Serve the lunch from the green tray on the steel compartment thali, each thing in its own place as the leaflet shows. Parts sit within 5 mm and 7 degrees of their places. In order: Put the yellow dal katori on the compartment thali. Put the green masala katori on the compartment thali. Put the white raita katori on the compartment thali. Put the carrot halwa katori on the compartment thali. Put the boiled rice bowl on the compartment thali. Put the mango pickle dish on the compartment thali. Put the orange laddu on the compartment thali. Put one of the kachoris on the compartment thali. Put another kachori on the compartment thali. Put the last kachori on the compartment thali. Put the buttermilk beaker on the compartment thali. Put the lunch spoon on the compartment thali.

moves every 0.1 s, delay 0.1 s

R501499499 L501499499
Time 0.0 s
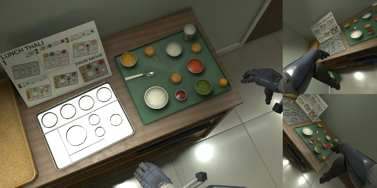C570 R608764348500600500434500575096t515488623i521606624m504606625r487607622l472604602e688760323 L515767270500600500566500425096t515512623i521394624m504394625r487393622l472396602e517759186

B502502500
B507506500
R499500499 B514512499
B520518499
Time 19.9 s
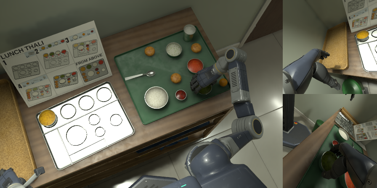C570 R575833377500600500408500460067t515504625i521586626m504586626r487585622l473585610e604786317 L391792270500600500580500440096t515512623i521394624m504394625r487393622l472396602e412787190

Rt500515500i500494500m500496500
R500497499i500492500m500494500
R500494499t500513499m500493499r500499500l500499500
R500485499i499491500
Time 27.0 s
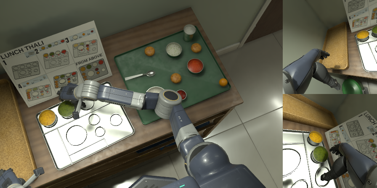C570 R429822358500600501406500533088t515495624i521598626m504598625r487599622l473595607e531782340 L391792269500600500580500440096t515512623i521394624m504394625r487393622l472396602e412787190

R545500527499506499500e535508503
R545499527499506499500e533507501
R544499527500506500500e532506500
R544499527500505500500e531505498
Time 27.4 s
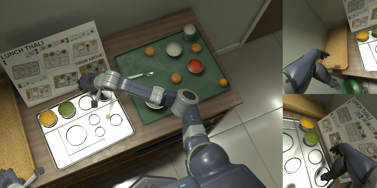C570 R449821370500600500409500542088t515495624i521598626m504598625r487599622l473595607e548786342 L391792270500600500580500440096t515512623i521394624m504394625r487393622l472396602e412787190

R545499527500505499500e529504497
R545499527500506499500e528503496
R544499527500506500500e526503495
R544499527500506500500e524502495
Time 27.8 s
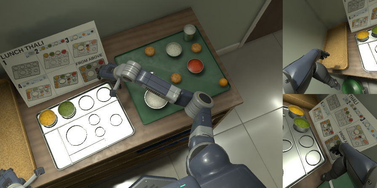C570 R469821382500600500413500550088t515495624i521598626m504598625r487599622l473595607e562788340 L391792270500600500580500440096t515512623i521394624m504394625r487393622l472396602e412787190

R544499527500506500500e522500495
R544499527500505500500e521499495
R544499527500505500500
R545499527500506499500
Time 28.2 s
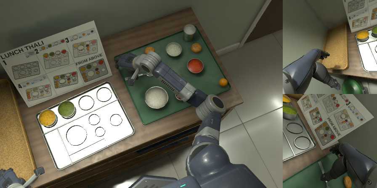C570 R488821394500600500418499557088t515495624i521598626m504598625r487599622l473595607e573789337 L391792270500600500580500440096t515512623i521394624m504394625r487393622l472396602e412787190

R544499527500506500500
R544499527500506500500e514494498
R544499527500506500500e513492499
R544499527500506500500e511493500
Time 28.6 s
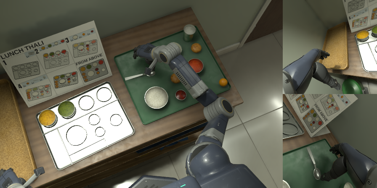C570 R506821404500600500423500563088t515495624i521598626m504598625r487599622l473595607e580788335 L391792270500600500580500440096t515512623i521394624m504394625r487393622l472396602e412787190

R544499527500506500500e509493501
R544498527501505499500e507491502
R542498526501505499500e505490503
R539499524500506500500e503490504
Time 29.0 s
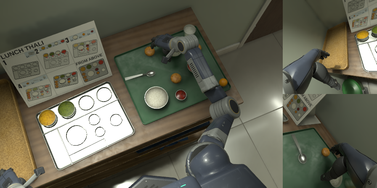C570 R528821418500600500429500570088t515495624i521598626m504598625r487599622l473595607e584785335 L391792270500600500580500440096t515512623i521394624m504394625r487393622l472396602e412787190

R530503518500505500500
R518509510
R507510503
R502505500
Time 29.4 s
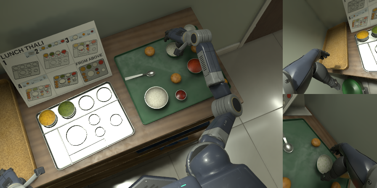C570 R541823426500600500434500575088t515495624i521598626m504598625r487599622l473595607e585782336 L391792270500600500580500440096t515512623i521394624m504394625r487393622l472396602e412787190

hold
hold
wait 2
R499499498
hold
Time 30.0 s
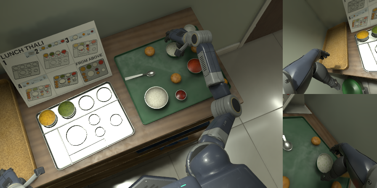C570 R542824426500600500434500575088t515495624i521598626m504598625r487599622l473595607e585782336 L391792270500600500580500440096t515512623i521394624m504394625r487393622l472396602e412787190

hold
hold
R500505499
R499510499
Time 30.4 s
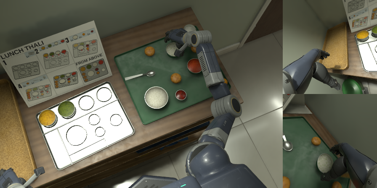C570 R542824426500600500434500575088t515495624i521598626m504598625r487599622l473595607e585783336 L391792270500600500580500440096t515512623i521394624m504394625r487393622l472396602e412787190

R499513499
R500514499
R501513499
R501510498
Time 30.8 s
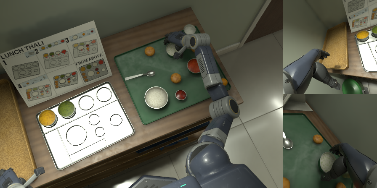C570 R541831426500600500434500575088t515495624i521598626m504598625r487599622l473595607e583785335 L391792270500600500580500440096t515512623i521394624m504394625r487393622l472396602e412787190

R500505498
R500501499
hold
Rt500505500i500497500m500496500r500497500l500495502
Rt500513500i500489500m500488500r500489500l500489502
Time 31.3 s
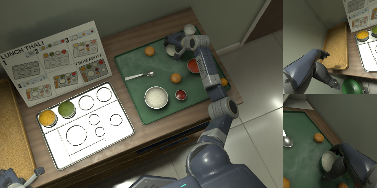C570 R541833426500600500434500575088t515495624i521598626m504598625r487599622l473595607e583786335 L391792270500600500580500440096t515512623i521394624m504394625r487393622l472396602e412787190

Rl500494502
Rt500512500i500490500m500488500r500489500l500495500
Rt501500500i500502500m501500500r500495500l499501500
Rt500505500i500501500m500499499
